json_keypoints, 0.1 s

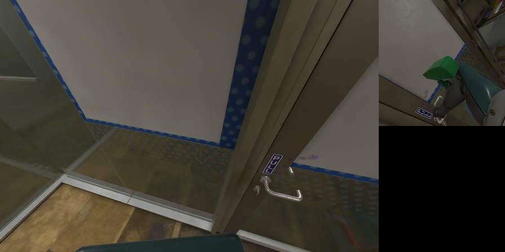R 530 32 583, -9 99 -13, 100 9 0, 57, tips 5 -13 120, 21 60 125, 4 59 125, -9 19 69, -20 23 88. Base. Head 86 39. Camera 61 81 884, 5 78 -63, 100 -7 0
{"arm": {"points": [540.7, -86.0, 598.6, 491.1, 28.9, 582.7, 568.3, 36.0, 582.9], "thumb": [5.3, -12.7, 120.1], "index": [21.2, 60.2, 125.0], "middle": [3.6, 59.3, 125.0], "ring": [-8.8, 19.4, 69.5], "little": [-20.2, 22.7, 88.1]}, "base": [0.0, 0.0, 0.000], "head": [1.498, 0.680]}

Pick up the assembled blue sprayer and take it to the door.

{"arm": {"points": [540.4, -86.0, 600.6, 490.9, 28.7, 583.5, 567.9, 35.9, 583.5], "thumb": [5.1, -12.4, 120.2], "index": [21.2, 60.7, 125.1], "middle": [3.6, 59.2, 124.9], "ring": [-9.2, 20.9, 63.4], "little": [-18.4, 21.4, 86.5]}, "base": [-4.6, 10.1, 0.021]}
